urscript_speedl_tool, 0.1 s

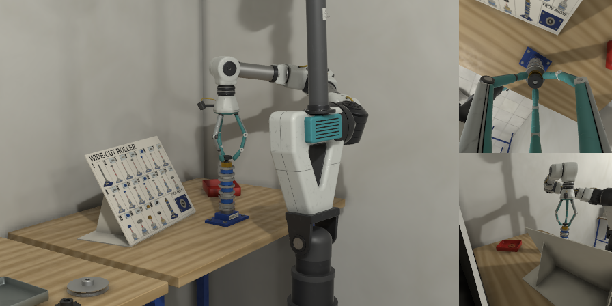R -11 388 2128, 0 100 0, 56 0 83, 37, tips 0 -25 200, 21 13 199, -21 12 199. Base. Camera 606, 0 17 98, 100 0 0

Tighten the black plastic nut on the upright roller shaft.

speedl(in_tool([-0.002, 0.001, -0.004, -0.01, -0.01, -2.05]), a=5)
rq_move(200)
set_thumb([0.000, 0.000, 0.000])
set_index([0.000, 0.000, 0.000])
set_middle([0.000, 0.000, 0.000])
set_base([0.000, 0.000, 0.00])
